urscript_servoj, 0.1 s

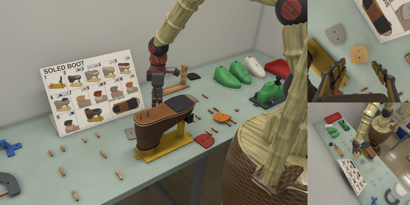R joints -10 23 40 85 0 33 -43, 588 94 99, -1 0 -100, 79 -61 -1, 79. Torso joints 299. Base. Camera -250 759 835, 66 -50 -56, -60 -80 2
servoj([-0.1660, 0.3934, 0.6963, 1.4760, 0.0014, 0.5822, -0.7520])
rq_move(103)
set_torso([0.299])
set_base([0.000, 0.000, 0.0000])

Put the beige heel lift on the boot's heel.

servoj([-0.1671, 0.4420, 0.7170, 1.4514, -0.0051, 0.5243, -0.8267])
rq_move(67)
set_base([0.000, 0.000, -0.0001])
